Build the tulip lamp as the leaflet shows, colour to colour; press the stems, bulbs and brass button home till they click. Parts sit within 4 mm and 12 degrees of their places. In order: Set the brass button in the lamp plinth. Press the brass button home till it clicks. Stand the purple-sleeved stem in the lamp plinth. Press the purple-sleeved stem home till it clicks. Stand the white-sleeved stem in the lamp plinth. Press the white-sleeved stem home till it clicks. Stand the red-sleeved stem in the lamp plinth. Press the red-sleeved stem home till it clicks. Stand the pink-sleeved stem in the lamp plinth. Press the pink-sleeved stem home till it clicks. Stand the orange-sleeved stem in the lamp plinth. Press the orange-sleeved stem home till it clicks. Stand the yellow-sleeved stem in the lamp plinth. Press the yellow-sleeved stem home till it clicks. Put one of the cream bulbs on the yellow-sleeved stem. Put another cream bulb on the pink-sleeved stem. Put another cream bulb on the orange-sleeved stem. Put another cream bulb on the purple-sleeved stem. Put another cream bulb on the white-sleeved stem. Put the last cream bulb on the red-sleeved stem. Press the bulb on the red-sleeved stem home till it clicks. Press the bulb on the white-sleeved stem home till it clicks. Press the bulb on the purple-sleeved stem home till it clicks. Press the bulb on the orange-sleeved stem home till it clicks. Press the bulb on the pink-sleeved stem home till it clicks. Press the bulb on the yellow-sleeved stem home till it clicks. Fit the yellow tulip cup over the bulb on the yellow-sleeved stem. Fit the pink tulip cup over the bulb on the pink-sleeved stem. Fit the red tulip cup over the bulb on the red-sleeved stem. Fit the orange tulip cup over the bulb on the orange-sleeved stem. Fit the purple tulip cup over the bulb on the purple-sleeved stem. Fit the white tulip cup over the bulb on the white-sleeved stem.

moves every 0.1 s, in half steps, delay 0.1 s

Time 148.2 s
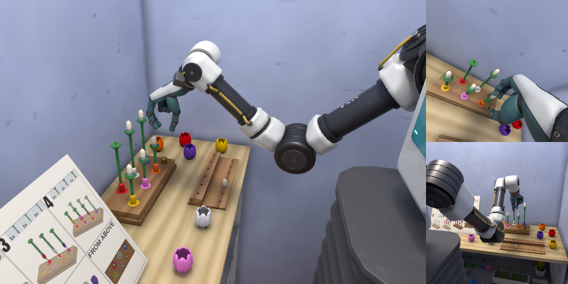C529 R474600448498600500406498534030t515524625i524570625m506569625r490540566l478540559e558597416

R596568494501498498500
R596568494
R595568493500500497500
R593570492500500497500
R588572492500500497500
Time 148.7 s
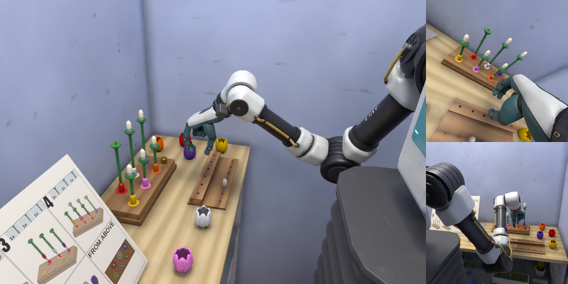C529 R498617447499600501406499533030t515524625i524570625m506569625r490540566l478540559e590607422

R579572494
R558564495498498499500
R534550498
R511530498
hold
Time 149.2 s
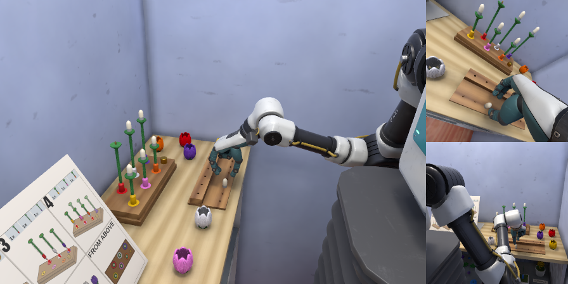C529 R515634446500600500405500532030t515524625i524570625m506569625r490540566l478540559e615605426

hold
hold
R501498498
hold
R500500497t500506500i500496500m500495500
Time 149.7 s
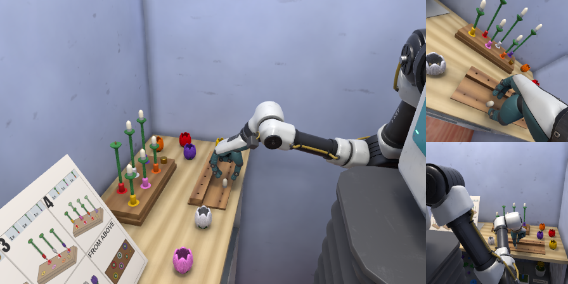C529 R516636446500600500405500532030t515524625i524570625m506569625r490540566l478540559e616606426

R497508498
R496518499m500495500
R497524500t500505500i500496500m500495500
R498522499t500504500m500495500
R500516497t500505500i500496500m500495500
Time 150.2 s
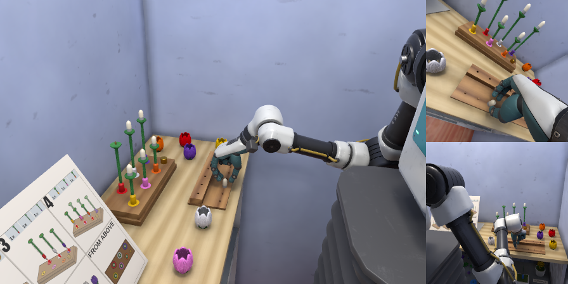C529 R515640446500600500405500532019t515531625i524565625m506564625r490540566l478540559e616606424

R500508497t500505500i500496500m500495500
R498504499t500505500i500496500m500495500
Rt499500500i500496501m500499500
Rt500500499i500496500
R500498497i500495500
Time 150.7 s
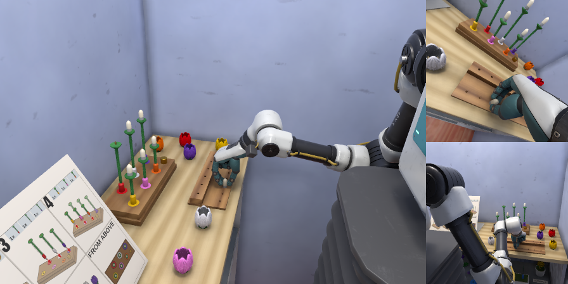C529 R515642446500600500405500532009t515535625i524560625m506558626r490540566l478540559e616607422

Rt500502499i500497499m500499499
Rt500506499m500497499r500500499
Rt500507499r500500498l501500498
Rr500500497
Rt500505499r500500497l501500497
